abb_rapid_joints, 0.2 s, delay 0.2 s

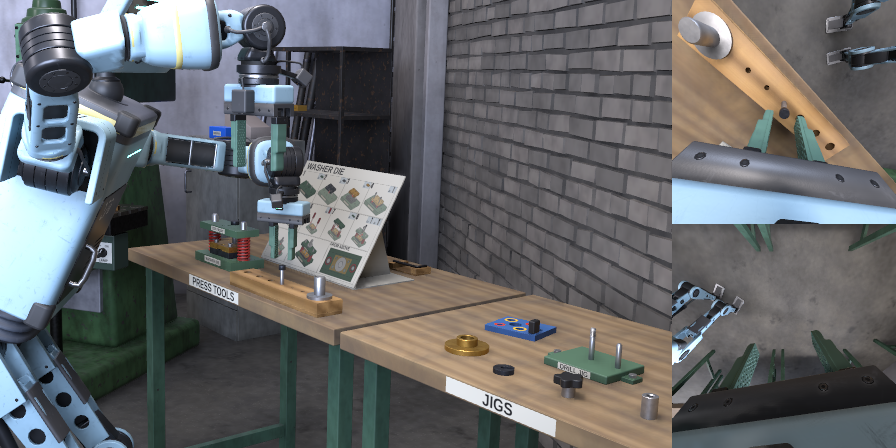R joints 11 125 26 93 124 -96 -30, 429 -455 369, 0 -1 -100, 73 -68 1, 74. L joints 104 31 -81 105 -97 96 139, 471 113 103, -1 0 -100, -91 41 1, 31. Torso joints 424. Base. Camera 470 -1898 514, 6 98 -17, 100 -6 2
T_ROB_R: MoveAbsJ [11.4,124.9,25.6,92.9,124.1,-96.4,-30.1], vmax, fine, tool0;
T_ROB_R: g_MoveTo 73.9;
T_ROB_L: MoveAbsJ [104.3,30.9,-81.5,105.0,-97.4,95.6,139.2], vmax, fine, tool0;
T_ROB_L: g_MoveTo 30.8;
Set_torso [424.0];
Set_base [0.0,0.0,0.0];

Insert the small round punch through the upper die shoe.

T_ROB_L: MoveAbsJ [102.6,31.0,-82.5,105.1,-99.8,93.9,139.2], vmax, fine, tool0;
